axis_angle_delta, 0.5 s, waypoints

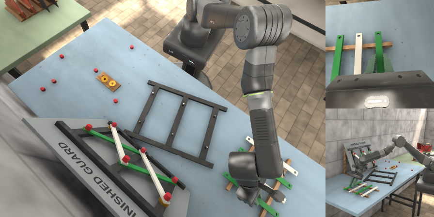R 635 548 878, 10 66 -75, 99 -14 1, 18. Camera 794 208 1564, -37 -17 -91, -52 85 5

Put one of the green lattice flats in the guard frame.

position: -0.3 -0.6 3.3; rotation: 0.10 0.02 -0.99 6.6; gripper: 0.0
